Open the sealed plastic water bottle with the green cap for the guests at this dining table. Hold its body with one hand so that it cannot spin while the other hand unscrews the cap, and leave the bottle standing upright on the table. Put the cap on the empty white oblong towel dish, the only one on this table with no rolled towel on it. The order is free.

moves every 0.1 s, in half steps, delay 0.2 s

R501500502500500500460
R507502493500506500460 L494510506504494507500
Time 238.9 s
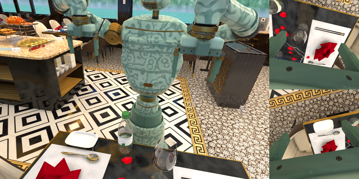C529 R443556428499600500598501482110e402506488 L548554365500600501598500483110e605516406

R519506481500516500468e507496474 L488526515513482516500
R531510470500524500500e511500457 L481542519519472526500
R536512464500528500500e514502448 L475552524523464532500
R540514459500534500500e518500443 L471558526526460536500
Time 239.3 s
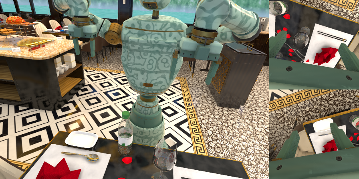C529 R445557425499600500597501474066e402505485 L546558367492600506599508492110e607518406

R545516456500538500500e526492440 L470558527527460537500
R549516454499538498500e535482444 L470558527528460539500
R549516451499538498500 L471556526528458539500
R549518451499538498500 L472556523528458539500
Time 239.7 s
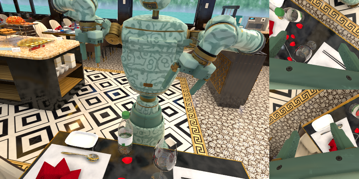C529 R454560416499600501587501451066e407504473 L540570372464591519592531524110e615530405

R548518452499538498500 L472554523528460539500
R546516453498540501500e539502446 L471554521528460539500
R548516452498540501500 L471554521528458539500
R549518451499538498500 L474554519527458537500
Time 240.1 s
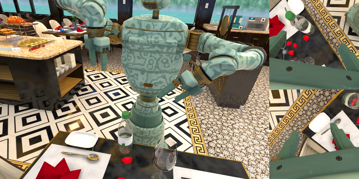C529 R465564405499600501570501428066e416500461 L534582377435573520568545557110e626545409

R549518451499540498500 L474554519528458539500
R548518452499540498500 L476554518528460539500
R547520451498540501500e548514452 L475554516528458539500
R545524452498538501500e544522455 L477554515527458537500
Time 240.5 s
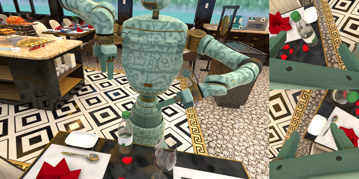C529 R475568394500600501546501411066e426500450 L528594381413549509534544583110e634560416

R544528455499538498500 L475554514527458537500
R543534456500540500500 L476554511528458539500
R541536457498540501500 L476556506526458540500
R535540463498538501500 L478558503527458537500
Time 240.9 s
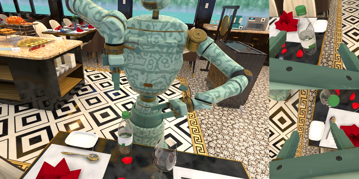C529 R485574384500600501519501402066e437503440 L523605384403524489496530595110e637576426

R530540469497534499500 L477558498527458537500
R526540474497530499500 L476560492521466529500
R519536478498526501500 L472564487513480516500
R514524484500518500500 L476550489504490507500
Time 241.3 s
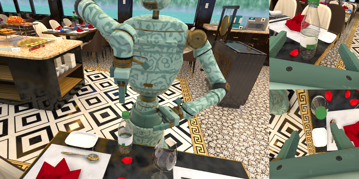C529 R493583376500600501492501400066e448507432 L518618384407503463463505593110e628602445

L488524496501496502500
hold
hold
hold
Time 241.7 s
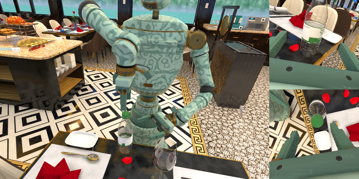C529 R495588373500600501482501402066e453511429 L514626382410500457457500590110e616612454

R500500500
hold
L500496500
hold
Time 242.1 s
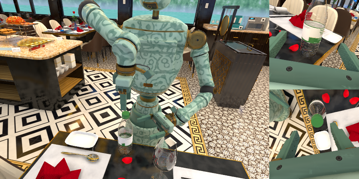C529 R495588373500600500482500402066e453511430 L514626382410500457457500590110e616612454

hold
R500500500500500500494 L496500501
R499504498 L475502490
R499508498 L453502478
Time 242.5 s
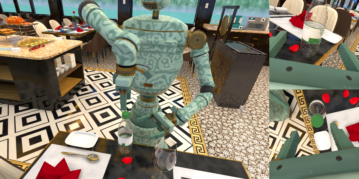C529 R495588373500600500482500402066e453511430 L514625382410500457457500590110e616611453

R498510497 L432504468
R498510497 L424504464
R501512497 L425504465
R501512497498502501500 L433504470
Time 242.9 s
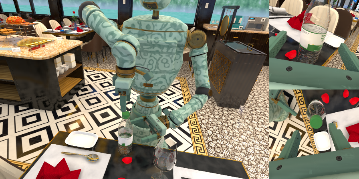C529 R495589373500600500482500402060e453512429 L503626377409500457457500591110e608613449

R499510498 L450502478
R499508498 L466500484
L483500492
hold
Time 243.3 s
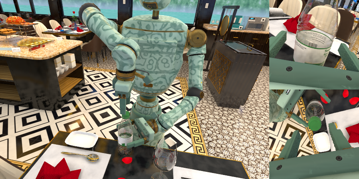C529 R495592372499600500481500402060e454513428 L490627371409500458458500591110e592612443

hold
L501500502500500500460
R500500500 L501500502500500500460
L498500501500500500460
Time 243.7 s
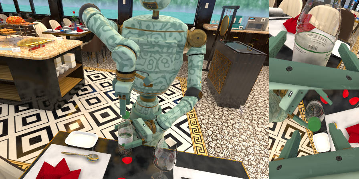C529 R495592372499600500481500402060e454514428 L488627371410500457457500590110e590612442

L500498500500500500484
hold
L501498502
hold
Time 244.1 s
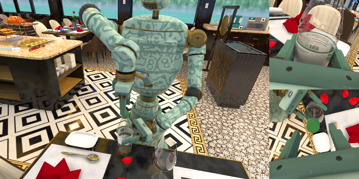C529 R494592372500600500481500402060e454514428 L488627371410500457457500590062e590612442

L499500503500500500490
hold
L500498500
hold
R501502502500500500492
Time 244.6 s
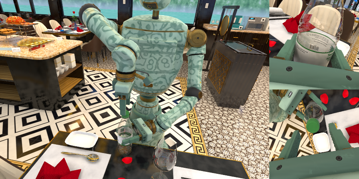C529 R495592372500600500481500402060e454514428 L488627371410500457457500590062e590612442

R501512504
R499526506
R497532507
R499532506501500497500
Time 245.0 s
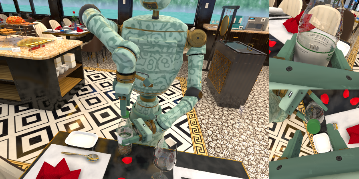C529 R495594372500600500481500402052e454514428 L488627371410500457457500590062e590612442

R501520504
hold
hold
R499498503500500500460
